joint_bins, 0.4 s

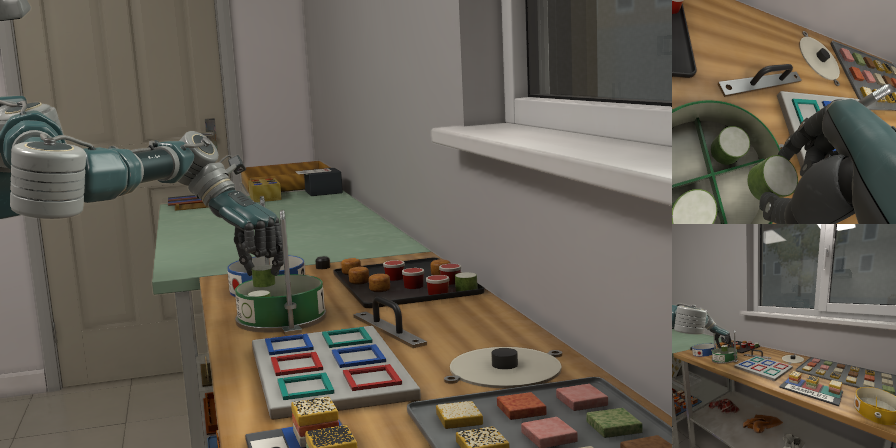R joints 102 121 -109 137 38 -92 95, 253 -509 941, 2 -7 -100, 19 -98 7, 19, tips 15 23 124, 15 70 125, 6 43 69, -10 41 61, -21 40 55. Torso joints 682. Base. Camera -722 -1538 1272, 74 65 -18, 65 -76 -7

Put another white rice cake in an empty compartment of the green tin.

127 125 104 124 110 140 142 11 128 128 128 128 128 128 128 128 128 128 128 128 128 128 128 128 128 128 128
